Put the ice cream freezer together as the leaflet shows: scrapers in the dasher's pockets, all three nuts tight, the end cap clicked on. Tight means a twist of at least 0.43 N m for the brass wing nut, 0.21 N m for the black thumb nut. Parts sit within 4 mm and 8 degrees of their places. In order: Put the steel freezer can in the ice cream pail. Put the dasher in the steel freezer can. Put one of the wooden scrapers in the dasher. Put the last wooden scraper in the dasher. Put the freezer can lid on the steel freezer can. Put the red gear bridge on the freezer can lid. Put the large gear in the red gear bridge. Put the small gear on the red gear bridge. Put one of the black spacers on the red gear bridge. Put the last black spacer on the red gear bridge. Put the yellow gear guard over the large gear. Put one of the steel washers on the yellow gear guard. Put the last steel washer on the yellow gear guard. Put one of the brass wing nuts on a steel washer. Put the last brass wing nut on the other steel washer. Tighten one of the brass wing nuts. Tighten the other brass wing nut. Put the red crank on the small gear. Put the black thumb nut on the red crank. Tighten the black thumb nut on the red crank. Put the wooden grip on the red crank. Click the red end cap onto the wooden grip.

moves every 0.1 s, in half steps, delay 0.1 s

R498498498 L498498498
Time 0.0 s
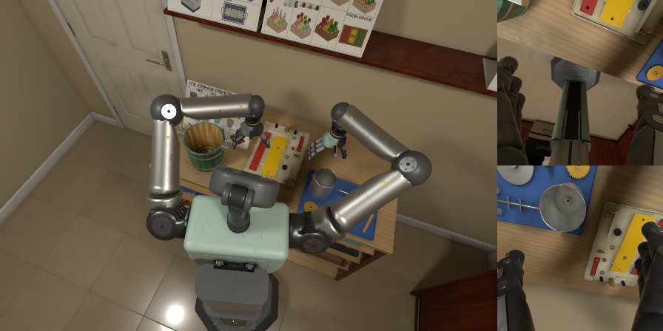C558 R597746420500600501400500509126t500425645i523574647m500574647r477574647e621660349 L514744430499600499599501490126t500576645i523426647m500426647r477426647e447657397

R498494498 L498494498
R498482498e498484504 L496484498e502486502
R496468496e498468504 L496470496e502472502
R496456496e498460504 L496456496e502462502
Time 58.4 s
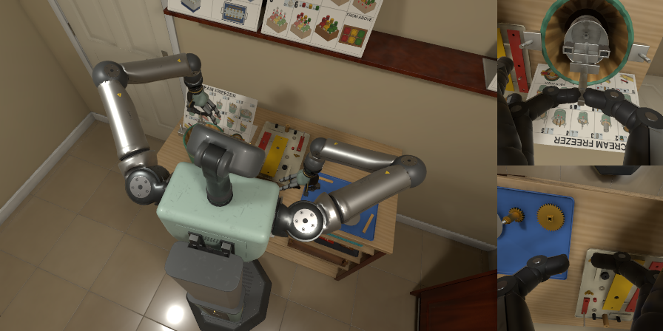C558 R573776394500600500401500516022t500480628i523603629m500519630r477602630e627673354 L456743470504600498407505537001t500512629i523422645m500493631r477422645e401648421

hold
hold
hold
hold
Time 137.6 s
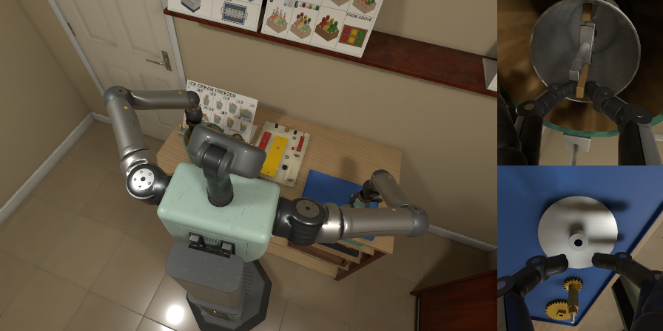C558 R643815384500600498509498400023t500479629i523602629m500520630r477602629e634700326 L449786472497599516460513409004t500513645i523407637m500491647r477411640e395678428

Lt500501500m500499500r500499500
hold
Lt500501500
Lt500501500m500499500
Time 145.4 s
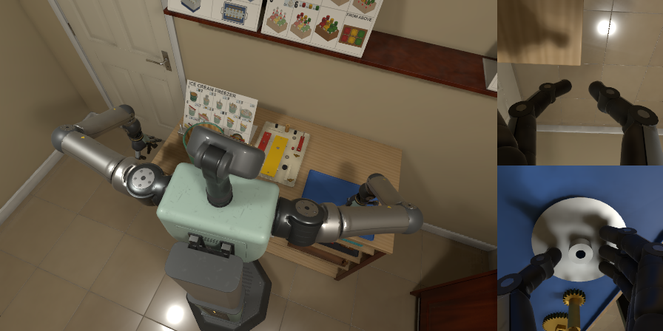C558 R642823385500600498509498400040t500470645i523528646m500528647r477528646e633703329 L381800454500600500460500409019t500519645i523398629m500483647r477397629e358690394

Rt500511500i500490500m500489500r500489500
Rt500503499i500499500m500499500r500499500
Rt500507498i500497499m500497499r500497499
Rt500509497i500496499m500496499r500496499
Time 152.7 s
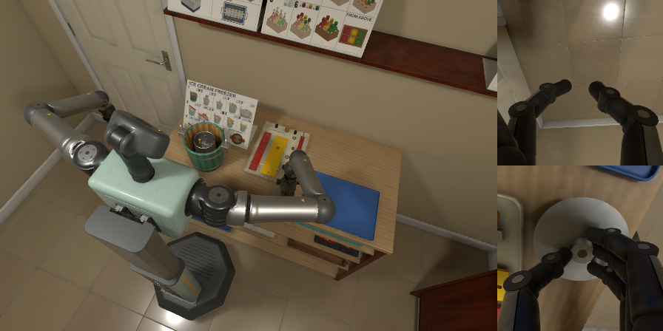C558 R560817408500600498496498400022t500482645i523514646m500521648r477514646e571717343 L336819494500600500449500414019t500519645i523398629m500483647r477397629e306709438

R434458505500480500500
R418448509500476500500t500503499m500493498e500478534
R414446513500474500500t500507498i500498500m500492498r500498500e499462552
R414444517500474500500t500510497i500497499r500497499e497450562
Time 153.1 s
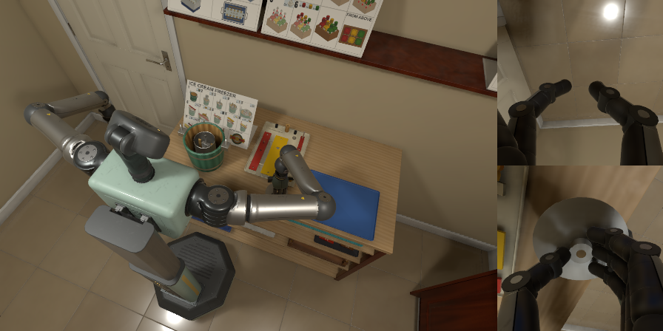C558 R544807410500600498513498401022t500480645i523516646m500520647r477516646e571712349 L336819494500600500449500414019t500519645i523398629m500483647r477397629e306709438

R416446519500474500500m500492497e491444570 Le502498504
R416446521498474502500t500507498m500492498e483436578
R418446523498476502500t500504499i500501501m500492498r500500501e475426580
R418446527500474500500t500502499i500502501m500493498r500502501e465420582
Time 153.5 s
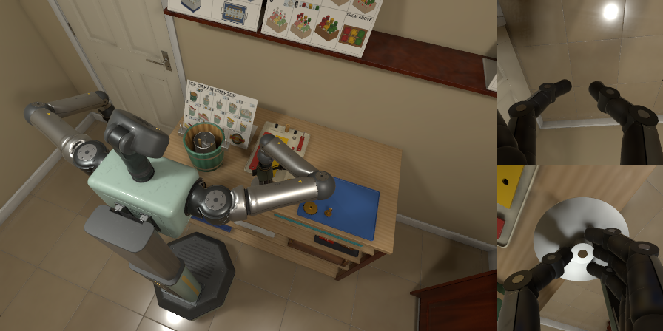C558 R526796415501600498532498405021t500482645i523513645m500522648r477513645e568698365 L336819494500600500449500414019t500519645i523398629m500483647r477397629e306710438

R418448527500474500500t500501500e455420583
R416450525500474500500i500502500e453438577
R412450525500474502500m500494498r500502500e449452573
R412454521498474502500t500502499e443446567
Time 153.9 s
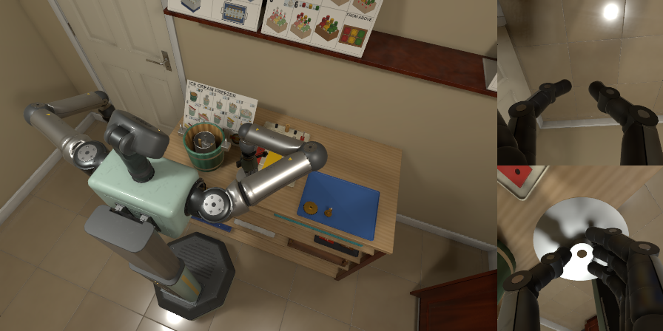C558 R509786420502600498549497413022t500481645i523515646m500521647r477515646e560686379 L336819494500600500449500414019t500519645i523398629m500483647r477397629e306709438

R412456521500474502500m500495499e435442563
R410458523500474502500e433454561
R412462527500474502500t500504498m500494498r500499500e433468559
R414464535500474500500t500506498i500499500m500493498r500498500
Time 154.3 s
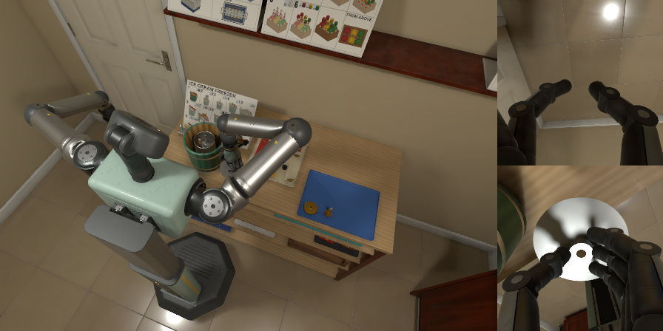C558 R487775426502600498567497426023t500480645i523516646m500521648r477517646e543673396 L336819494500600500449500414019t500519645i523398629m500483647r477397629e306709438

R421466549500474500500t500507498i500498500
R429472561500474502500t500508498m500492498r500498500
R445480569500476502500t500506498m500493498
R463486572500478502500t500504499m500493498r500500499
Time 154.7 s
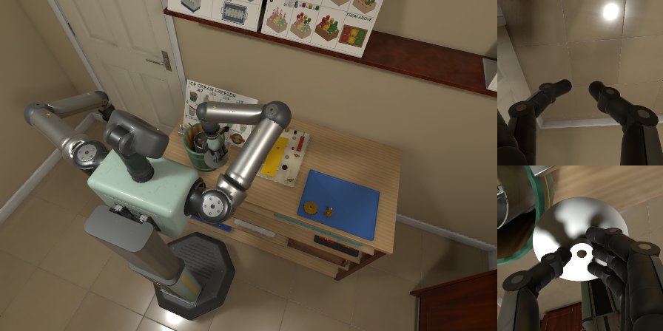C558 R470769439502600498580497441021t500482645i523515646m500521648r477514646e527669407 L336819494500600500449500414019t500519645i523398629m500483647r477397629e306709438

R479492556502484500500t500503499i500501500m500494498r500501500
R492496530502490500500t500502499
R498496512t500502499i500502500
Rt500502499m500495498r500502500
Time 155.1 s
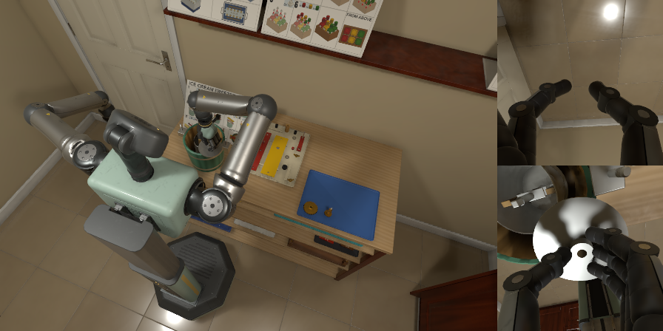C558 R466768450503600498586497450022t500481645i523515646m500521648r477515646e521669411 L336819494500600500449500414019t500519645i523398629m500483647r477397629e306709438

hold
Rt500504499m500494498r500501500
R502498498t500506498i500498500m500493498r500498500
Rt500509497i500497499m500491497r500497499
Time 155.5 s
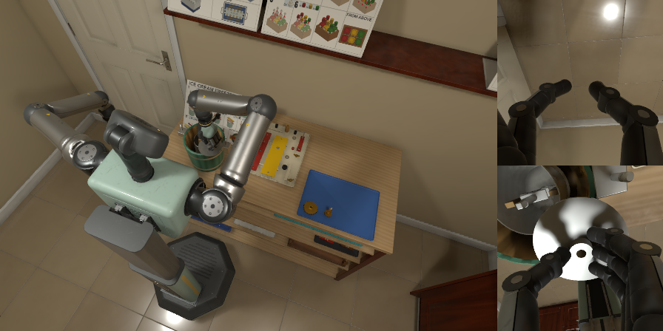C558 R466768450503600498586497450022t500481645i523516646m500521647r477516646e521669411 L336819494500600500449500414019t500519645i523398629m500483647r477397629e306709438

hold
R504498496t500507498i500499500m500492498r500499500
Rt500505498
Rt500504499m500493498r500501501
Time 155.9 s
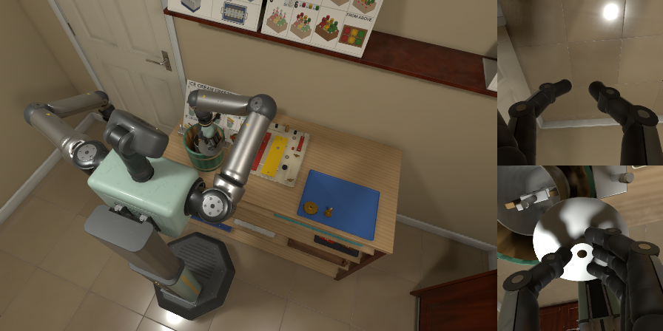C558 R466768450503600498586497450021t500482645i523514645m500521647r477514645e521669411 L336819494500600500449500414019t500519645i523398629m500483647r477397629e306709438

Rt500503499i500501500
Rt500502499i500502500m500493498r500501500
R498498506t500501499m500494498r500502500
R484498536t500501500i500502501
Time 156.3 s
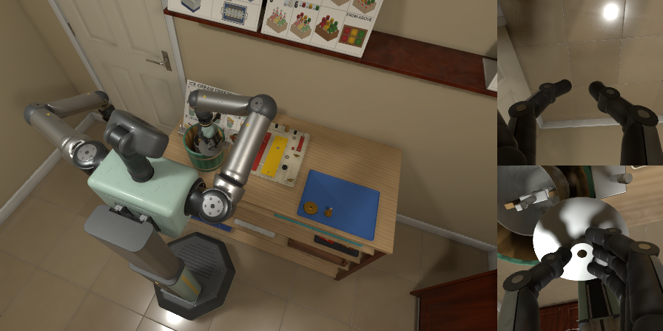C558 R466768450503600498586497450022t500481645i523515646m500521647r477515646e520669411 L336819494500600500449500414019t500519645i523398629m500483647r477397629e306709438

R473500564498500500500t500503499m500493498r500501500
R467500576t500507498i500498500m500492498r500498500
R469500570498500500500t500509497i500497499m500492498
R479498544
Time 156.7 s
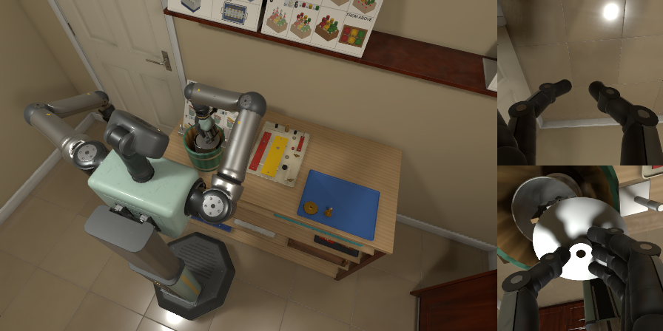C558 R460768465503600497586496450022t500481645i523516646m500520647r477515646e507672418 L336819494500600500449500414019t500519645i523398629m500483647r477397629e306709438

R490496520t500506498m500493498
R500496504t500504499i500501500m500493498r500501500
Rt500502499m500494498
Rr500502500
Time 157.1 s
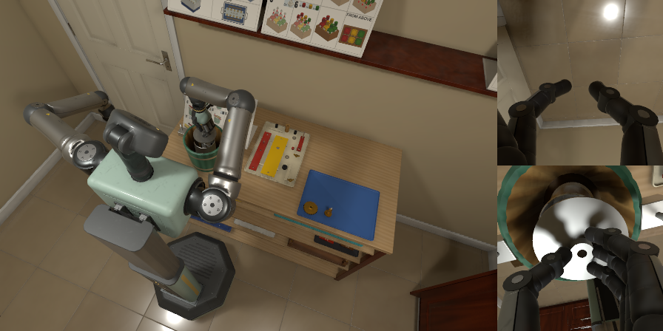C558 R458768470503600496586496450022t500482645i523514646m500521648r477514646e504672419 L336819494500600501449500414019t500519645i523398629m500483647r477397629e306709438

Rt500502500i500502501
hold
Rt500505499i500500501m500493498r500499500
Ri500499500r500499500
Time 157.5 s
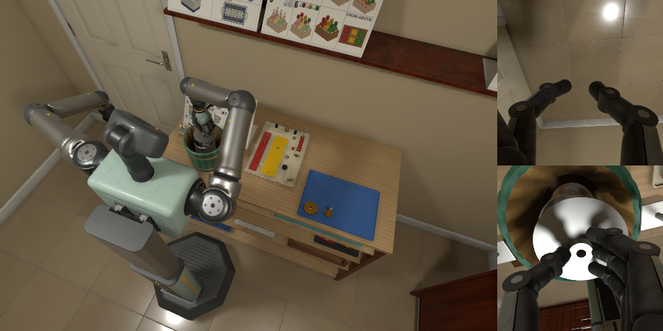C558 R458768470503600497586496450023t500480646i523516646m500520647r477516646e504672419 L336819494500600500449500414019t500519645i523398629m500483647r477397629e306709438

Rt500504498m500494498
Rt500503499i500501500r500501501
R500498496m500495499
Rt500502499r500501500
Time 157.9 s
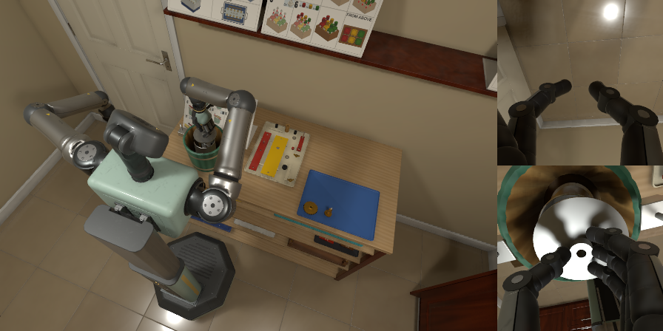C558 R458768470503600497586496450022t500481645i523515646m500520647r477515646e504672419 L336819494500600500449500414019t500519645i523398629m500483647r477397629e306709438

Rm500496499
R502500496
R502504496
R502508496t500504499m500495498
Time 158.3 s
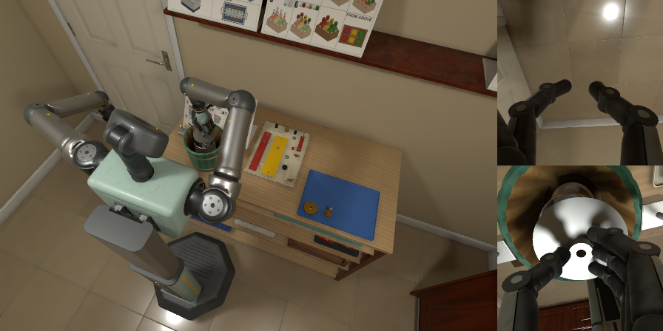C558 R458769470503600497586496450023t500480645i523517647m500521648r477516646e504673419 L336819494500600500449500414019t500519645i523398629m500483647r477397629e306709438

R502510496t500505498i500499499m500494498r500499500
R500508496
R500508496t500506498
R500508498i500499500m500493498r500499500
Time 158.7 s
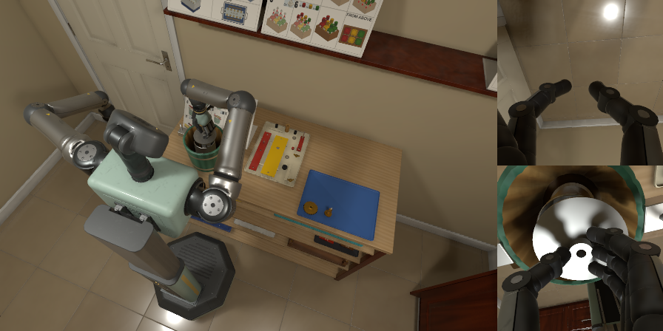C558 R458771470503600497586496450022t500481645i523516646m500520647r477515646e504674420 L336819494500600500449500414019t500519645i523398629m500483647r477397629e306709438

R498506500t500507498i500499500m500492498r500499500
R496504500
R494504500t500506498m500493498
R494504500t500504499m500493498
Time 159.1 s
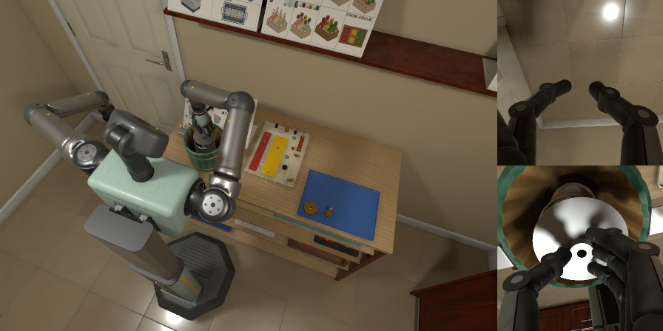C558 R457773470503600497586496450022t500482645i523515646m500521648r477515646e502676421 L336819494500600500449500414019t500519645i523398629m500483647r477397629e306709438

R494506500t500503499i500501500m500494498r500501500
R494506500t500502499
R496506500r500502500
R498506500
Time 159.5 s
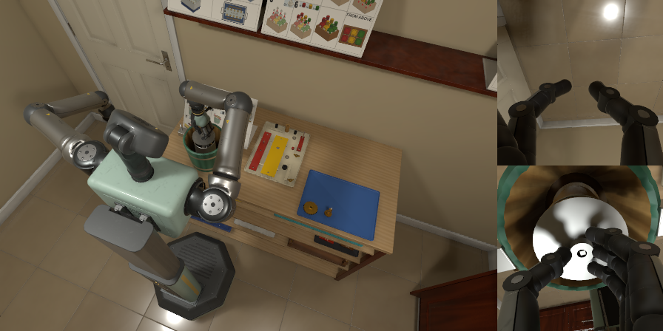C558 R455775471503600497586496450022t500481645i523515646m500521647r477515646e501677421 L336819494500600500449500414019t500519645i523398629m500483647r477397629e306709438

R498508498t500504499m500493498r500501500
R500508496t500507498i500499500m500492498r500498500
R502508496t500509497i500498499m500491497r500497499
R502508496e488500502
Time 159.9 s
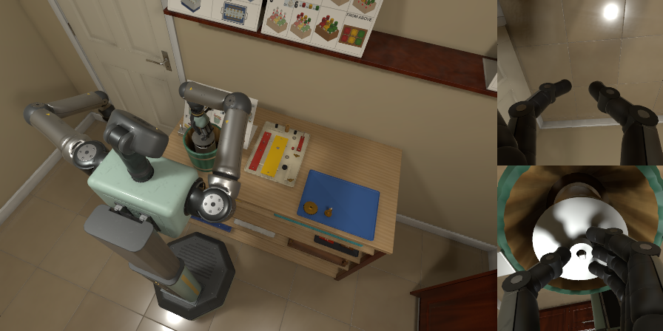C558 R455777472503600497586496450022t500481645i523515646m500521647r477515646e501678422 L336819494500600500449500414019t500519645i523398629m500483647r477397629e306709438

R500508496t500506498i500499500m500492498r500499500e488502502
R500506496t500504499i500500501m500493498
R502506498i500501501r500501501
R502508498t500503499
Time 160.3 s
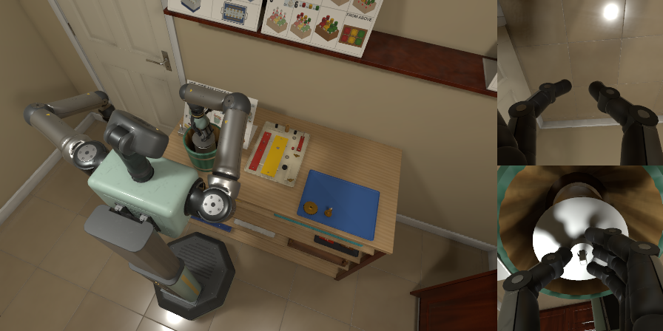C558 R455779471503600497586496450022t500482645i523514646m500521648r477514646e500679422 L336819494500600500449500414019t500519645i523398629m500483647r477397629e306710437

R502508496t500502499i500501500m500494498r500502500
R502508496i500502500
R502510496
R500496496i500501500
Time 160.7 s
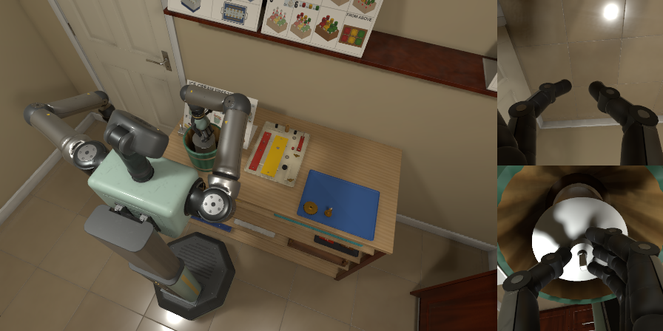C558 R455781472503600497586496450022t500482644i523516646m500522647r477516646e500680422 L336819494500600500449500414019t500519645i523398629m500483647r477397629e306710438

hold
Rt500502500m500492498
R502498496
hold
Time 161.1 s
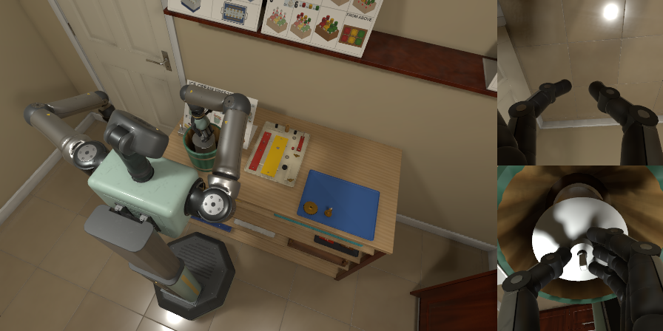C558 R455780472503600497586496450022t500481645i523516646m500521647r477516646e500679422 L336819494500600500448500414019t500519645i523398629m500483647r477397629e306710438

hold
Rt500506498i500498500m500492498r500498500
R500500496t500508498
R500500494
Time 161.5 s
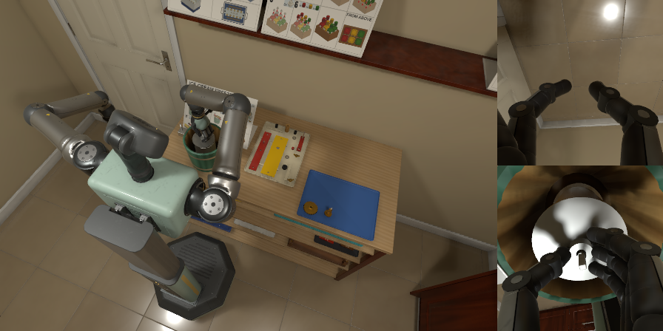C558 R455780472503600497586496450022t500481645i523516646m500520647r477515646e500680422 L336819494500600500449500414019t500519645i523398629m500483647r477397629e306710437

R500498492t500506499
R502498490t500503499m500493498
R504500492t500502499i500501500r500501500
R506500494t500501499i500502500m500494498r500502500
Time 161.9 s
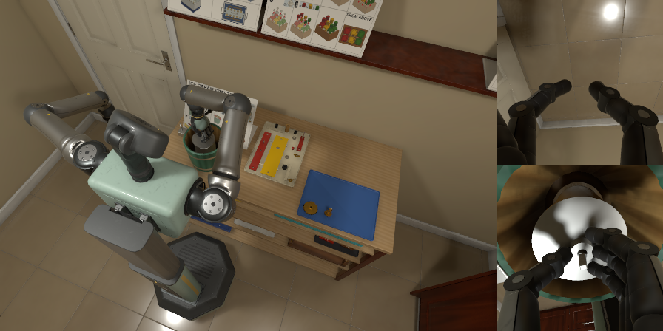C558 R455780471503600497586496450022t500482645i523514646m500521648r477514646e501679422 L336819494500600500449500414019t500519645i523398629m500483647r477397629e306710437

R506500498
Rm500495498
R502498500t500504499m500494498
R500498502t500508498i500498500m500492498r500498500
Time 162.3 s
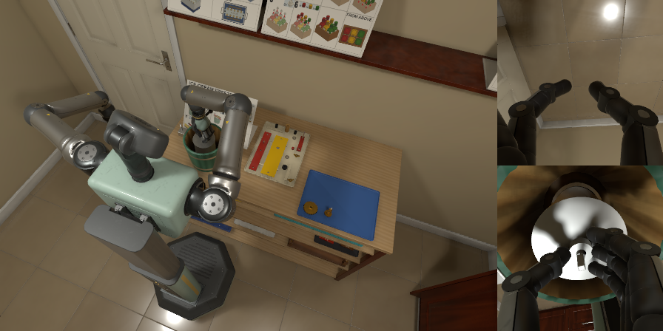C558 R455781471503600497586496450022t500480645i523516646m500520647r477516646e501680422 L336819494500600500449500414019t500519645i523398629m500483647r477397629e306710437

Rt500509497i500497499r500497499
R498498498m500491497
R496500496t500506498i500499500m500492497r500499500
Rt500503499i500501500r500501500
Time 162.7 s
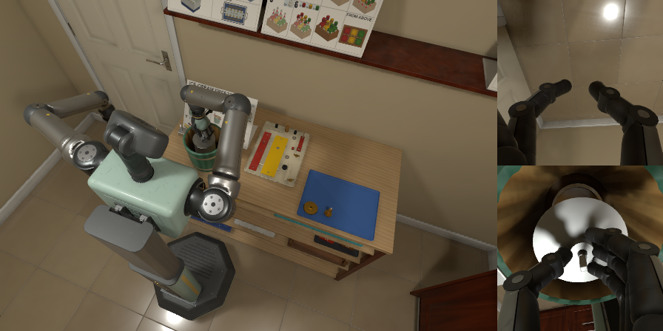C558 R455781471503600497586496450021t500483645i523514645m500522648r477514645e500680423 L336819494500600500449500414019t500519645i523398629m500483647r477397629e306710437

R502500494t500502500i500502501m500493498r500502501
Rt500501500
hold
Rt500501499i500501500r500501500
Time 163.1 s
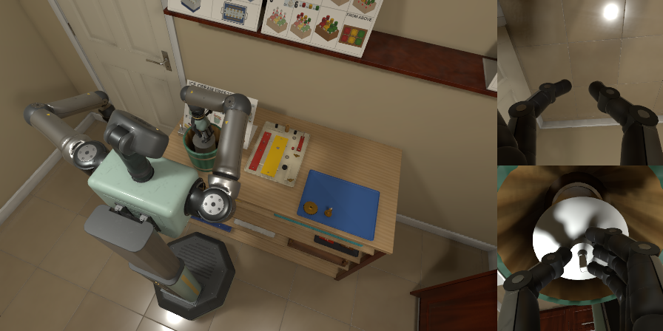C558 R455781471503600497586496450022t500481645i523515646m500521647r477515646e500680422 L336819494500600500449500414019t500519645i523398629m500483647r477397629e306710437

Rm500494498r500501500
Ri500501500
R502498496m500497499
Rt500501500i500499500m500500501
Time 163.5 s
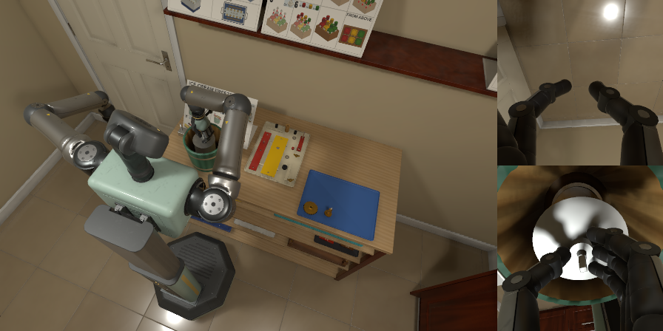C558 R455781471503600497586496450023t500480645i523516646m500521647r477516646e500680422 L336819494500600500449500414019t500519645i523398629m500483647r477397629e306710437

Rt500500501i500500501m500501500
Rt500499500i500501500m500501500r500501500
Ri500502500m500501500
Rt500498500m500502500r500502500
R502500498t500495500i500505500m500505500r500505500
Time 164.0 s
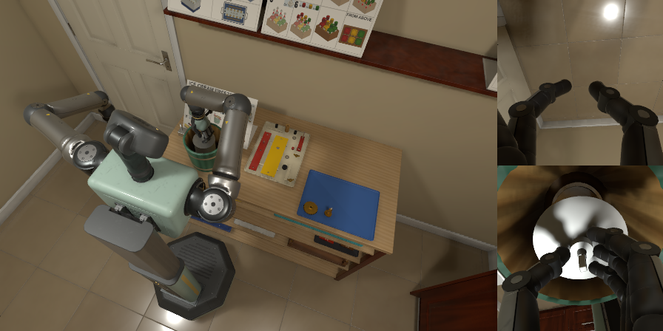C558 R455781471503600497586496450026t500479645i523517646m500523648r477517646e500680422 L336819494500600500449500414019t500519645i523398629m500483647r477397629e306710437

Rt500492500i500508500m500507499r500509500
Rt500492499i500510500m500506499r500510500
Rm500503499
Rm500500499
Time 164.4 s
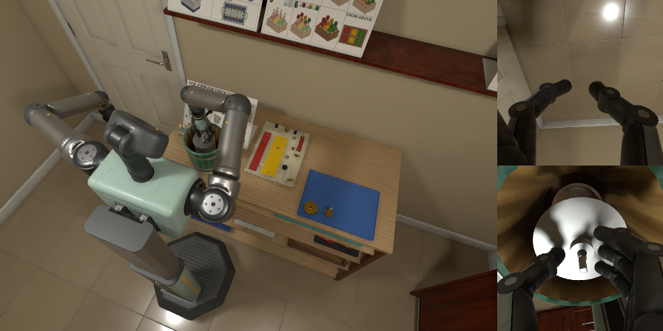C558 R455782471503600497586496450040t500472645i523526646m500529647r477526646e500680423 L336819494500600500449500414019t500519645i523398629m500483647r477397629e306710438

Rt500498500m500499500
hold
hold
R502466496
R506436500t500498500i500502500m500502500r500502500
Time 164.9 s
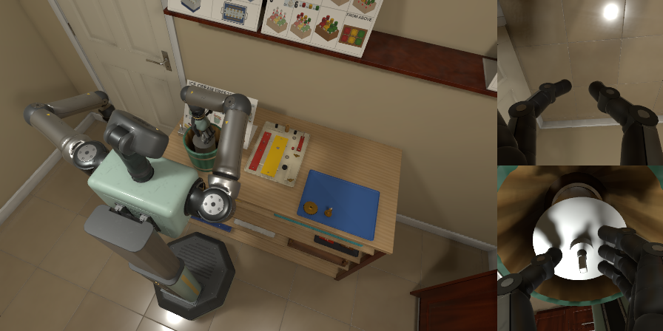C558 R455779471503600497586496450040t500470645i523528646m500528647r477528646e501679422 L336819494500600500449500414019t500519645i523398629m500483647r477397629e306710438

R532432516500498500500t500496500i500504500m500504500r500504500
R562444531500496500500
R582468539500494502500
R595490541500494502500
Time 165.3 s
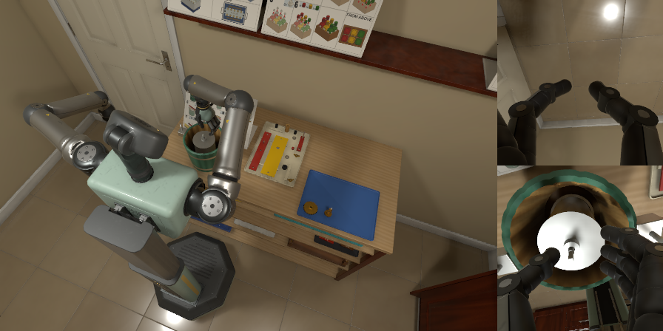C558 R467767477503600497588496452047t500467645i523531646m500532647r477531646e504672419 L336819494500600501449500414019t500519645i523398629m500483647r477397629e306710438

R596514533500496500500
R592530523502496500500
R590540513502494500500
R590550505502494500500
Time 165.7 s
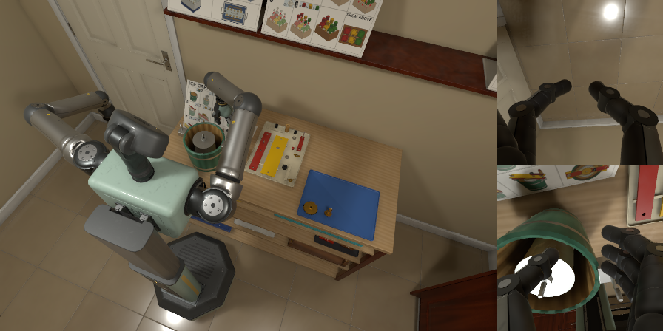C558 R487773484502600497590497456048t500467645i523532646m500532647r477532646e511676418 L336819494500600500449500414019t500519645i523398629m500483647r477397629e306710437

R588558497502494500500
R586562491502496502500e552548495
R578564487502496502500e554560495
R578570483502494500500e550562493
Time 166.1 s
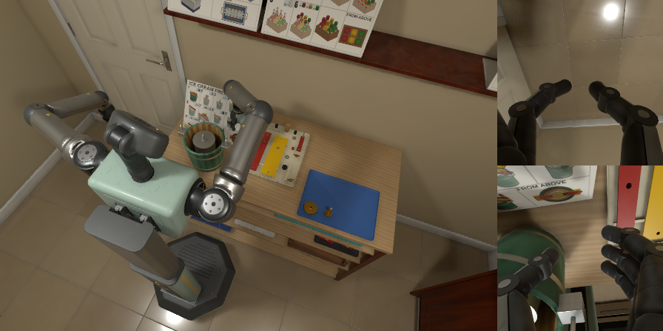C558 R506787483501600498591498459048t500467645i523532646m500532647r477532646e523686417 L336819494500600500449500414019t500519645i523398629m500483647r477397629e305710437

R574572481502494500500e544562491
R570572483502496500500e536560492
R566576493502494500500e522570498
R562578505502494500500e502576506
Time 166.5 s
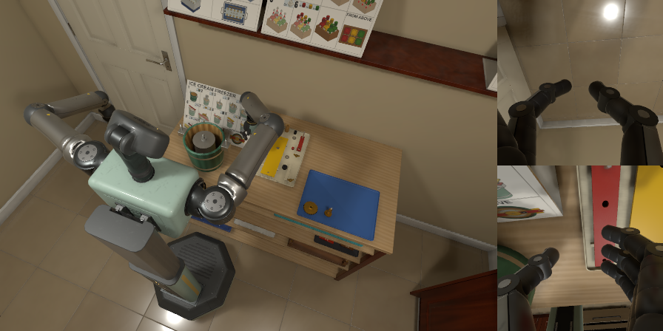C558 R522804481501600499593498464048t500467645i523532646m500532647r477532646e532699414 L336819494500600501449500414019t500519645i523398629m500483647r477397629e305710437

R554576517502496500500
R542564529502496500500
R528544524
R512522514
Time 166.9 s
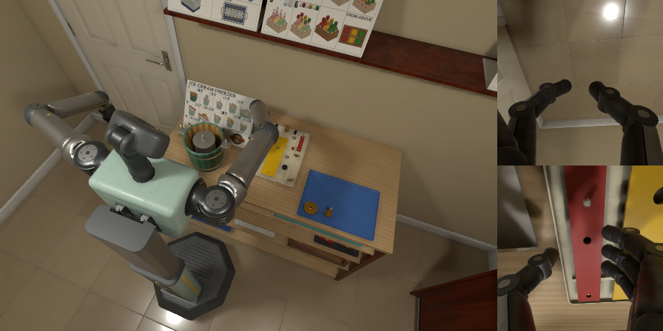C558 R531818486501600499594499466048t500467645i523532646m500532647r477532646e526713418 L336819494500600500449500414019t500519645i523398629m500483647r477397629e305710437

R504506504502500500500
hold
hold
hold
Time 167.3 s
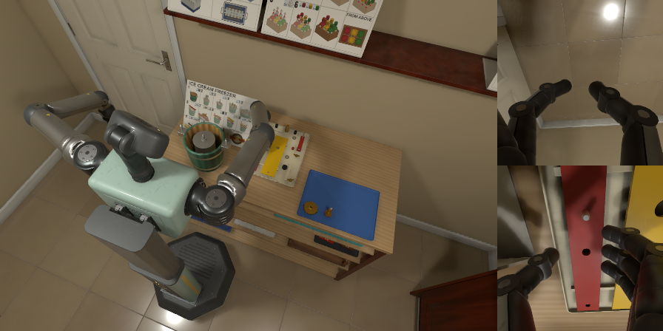C558 R532819487501600500594499466048t500467645i523532646m500532647r477532646e524714419 L336819494500600501449500414019t500519645i523398629m500483647r477397629e305710437

Rt500501500i500499500m500498500r500499500
R502500494t500503500
R502502488t500501500
R504504486502502500500t500502500i500499500r500499500
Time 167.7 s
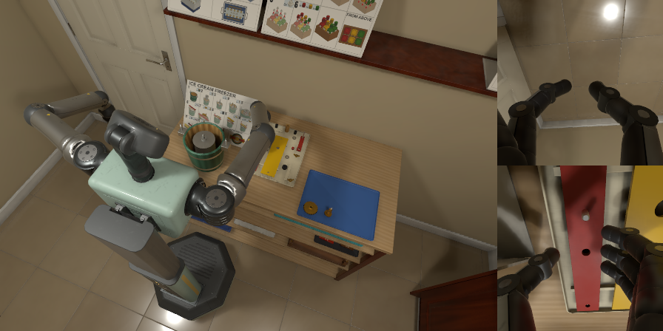C558 R532819487501600500594499466045t500468645i523531646m500531647r477531646e525714418 L336819494500600500449500414019t500519645i523398629m500483647r477397629e305710437

R506504486t500499500
R504504486502502500500
R502504488
R502506490500502502500
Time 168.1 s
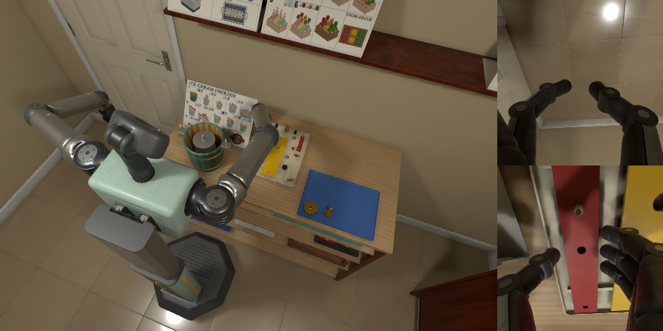C558 R533821485501600501594499465045t500468645i523531646m500530647r477531646e529713416 L336819494500600500449500414019t500519645i523398629m500483647r477397629e305710437

R502508492
R502510494
R502510494
R502508494
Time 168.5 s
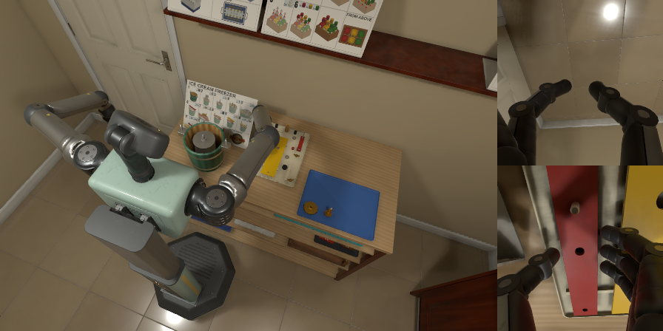C558 R533823484500600501593500464045t500467645i523531646m500530647r477531646e529715416 L336819494500600500449500414019t500519645i523398629m500483647r477397629e305710437

R504508494
R504510496
R502508496t500501500
R502504496
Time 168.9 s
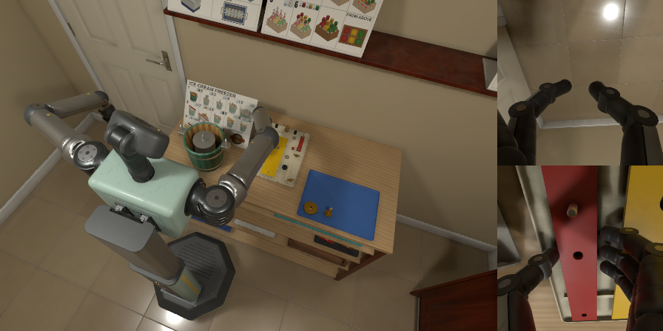C558 R533825484500600501593500464046t500467645i523531646m500530647r477531646e528717416 L336819494500600500449500414019t500519645i523398629m500483647r477397629e305710437

hold
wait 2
Rt500500501i500497500m500496500r500497500
R500498496502502498500t500499500i500495500m500495500r500496500
Rr500496500
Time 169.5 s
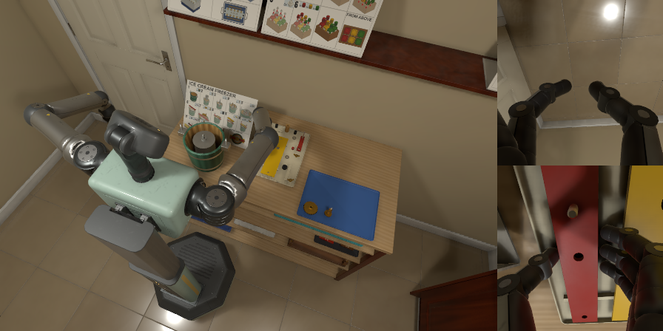C558 R533825484500600501593500464044t500467645i523529646m500529647r477529646e529717416 L336819494500600500449500414019t500519645i523398629m500483647r477397629e305710437

R502498496500500500500t500503499i500500501m500499499r500500501
Rt500509499i500499500m500497499r500498500
R500500496t500515497i500496499m500494499r500495499
R500494496t500516496i500494498m500492498r500493498
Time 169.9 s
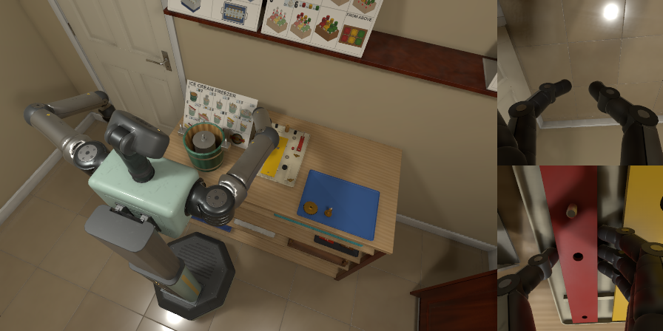C558 R533826484501600501593500464041t500469645i523527647m500527646r477528647e529717416 L336819494500600500449500414019t500519645i523398629m500483647r477397629e305710437

R500468494500502500500i500493498
R496438492502508500500t500515496i500491498m500489498r500491498
R486416474502522500500
R475412452500536500500i500492498
